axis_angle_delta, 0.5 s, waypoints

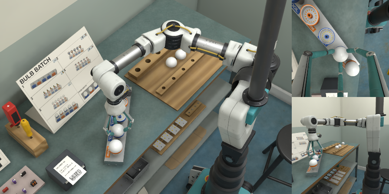R 461 220 95, -1 0 -100, -81 59 1, 46, tips 0 -28 198, 26 15 199, -26 16 198. Base. Camera -159 900 1488, 35 -50 -79, -82 -57 0

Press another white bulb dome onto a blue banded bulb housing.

position: 0.0 0.0 1.1; rotation: -0.43 -0.77 -0.47 0.1; gripper: 3.1; thumb: 0.0 2.7 -0.8; index: -3.5 -2.0 -1.3; middle: 3.3 -2.0 -1.2
base: 0.0 0.0 0.0
